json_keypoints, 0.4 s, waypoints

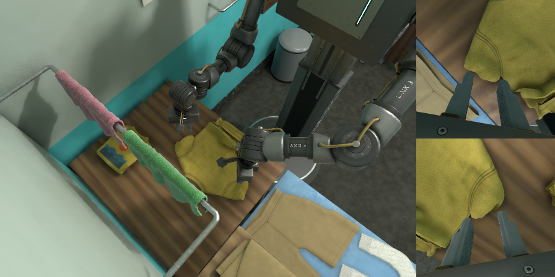R 537 -237 915, 11 0 -99, 78 -62 9, 32. L 535 48 915, 11 -4 -99, -77 -64 -6, 32. Base. Camera 854 218 1882, -32 -33 -89, -68 73 -2
{"right": {"points": [523.6, -236.9, 1033.7, 516.7, -220.4, 912.3, 557.5, -252.6, 916.8]}, "left": {"points": [522.4, 53.2, 1034.3, 515.3, 32.1, 913.6, 555.0, 64.9, 916.5]}, "base": [0.0, 0.0, 0.000]}

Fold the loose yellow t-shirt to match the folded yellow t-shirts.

{"right": {"points": [556.4, -228.0, 1040.8, 546.1, -215.8, 919.0, 592.0, -240.0, 923.8]}, "left": {"points": [555.9, 45.8, 1041.3, 545.4, 29.2, 920.1, 590.5, 53.8, 923.8]}}
